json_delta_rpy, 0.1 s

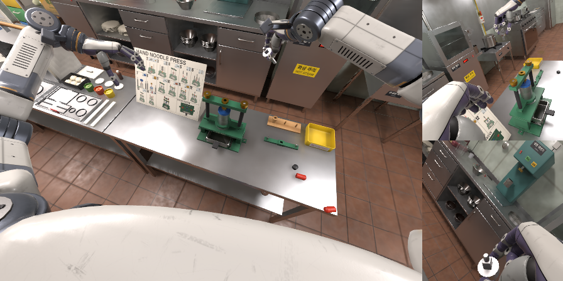R 712 -102 1183, 26 4 -96, 92 28 26, 14, tips 15 28 124, 15 68 125, 6 45 63, -10 43 56, -22 42 51. L 567 375 1143, -15 -42 -90, -59 76 -26, 90, tips 15 6 124, 20 -99 125, 4 -99 125, -12 -99 121, -28 -99 105. Base. Head 9 58. Camera 118 11 1502, 52 8 -85, 16 -99 0

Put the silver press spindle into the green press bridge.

{"right": {"position": {"x": -4.8, "y": 7.0, "z": 0.6}, "rotation": {"roll": 2.4, "pitch": 1.1, "yaw": -1.4}, "grip": 0.00}}
